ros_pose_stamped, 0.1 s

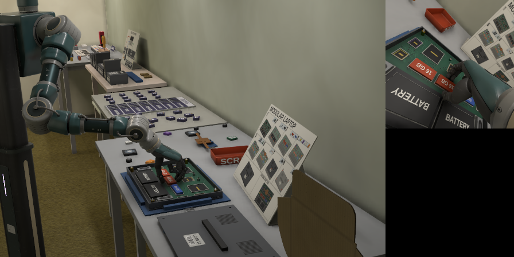R 101 -586 31, 0 1 -100, 83 -55 -1, 37, tips 15 20 124, 24 72 125, 6 73 125, -10 40 65, -21 40 58. Base. Camera -1223 -1693 704, 77 58 -28, 59 -80 -4
pose: {position: {x: 0.1014, y: -0.5863, z: 0.0306}, orientation: {x: -0.881, y: -0.474, z: 0.000, w: 0.003}}
gripper: {position: 0.0375}
thumb: {thumb_x: 0.0152, thumb_y: 0.0200, thumb_z: 0.1242}
index: {index_x: 0.0235, index_y: 0.0722, index_z: 0.1252}
middle: {middle_x: 0.0058, middle_y: 0.0727, middle_z: 0.1252}
ring: {ring_x: -0.0102, ring_y: 0.0403, ring_z: 0.0645}
little: {little_x: -0.0215, little_y: 0.0398, little_z: 0.0579}
base: {forward: 0.0000, left: 0.0000, turn_left: 0.000}

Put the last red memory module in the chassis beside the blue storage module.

pose: {position: {x: 0.1019, y: -0.5867, z: 0.0389}, orientation: {x: -0.881, y: -0.473, z: 0.000, w: 0.002}}
gripper: {position: 0.0377}
thumb: {thumb_x: 0.0152, thumb_y: 0.0201, thumb_z: 0.1236}
index: {index_x: 0.0235, index_y: 0.0726, index_z: 0.1252}
middle: {middle_x: 0.0058, middle_y: 0.0728, middle_z: 0.1253}
ring: {ring_x: -0.0102, ring_y: 0.0405, ring_z: 0.0660}
little: {little_x: -0.0215, little_y: 0.0398, little_z: 0.0581}
base: {forward: -0.0001, left: -0.0002, turn_left: 0.000}
